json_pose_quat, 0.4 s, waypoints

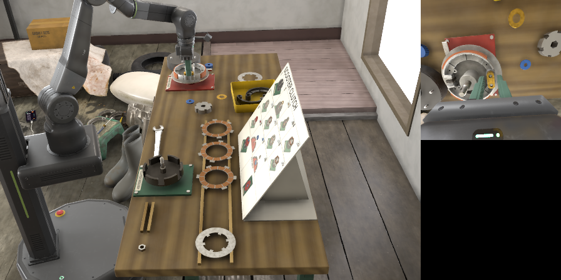R 585 118 84, 0 0 -100, -29 -96 0, 28. Base. Camera 230 -1571 929, 20 80 -57, 96 -28 -4
{"arm": {"position": [0.585, 0.118, 0.084], "rotation": [0.001, 0.989, -0.146, 0.002], "gripper": 0.028}, "base": [0.000, 0.000, 0.000]}

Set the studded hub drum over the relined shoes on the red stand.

{"arm": {"position": [0.586, 0.138, 0.137], "rotation": [0.002, 0.995, -0.098, 0.001], "gripper": 0.027}}
